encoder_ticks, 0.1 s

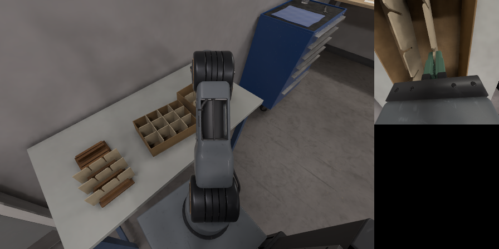R joints 35 44 87 -22 37 61, 495 -363 74, 6 -33 -94, -99 -17 0, 2. Torso joints 527. Base. Camera 0 122 698, 49 -36 -79, -59 -81 0
2452,2544,3038,1794,2474,2745,2,527,0,0,2048

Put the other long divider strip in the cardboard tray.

2450,2552,3035,1785,2477,2776,0,527,0,0,2048
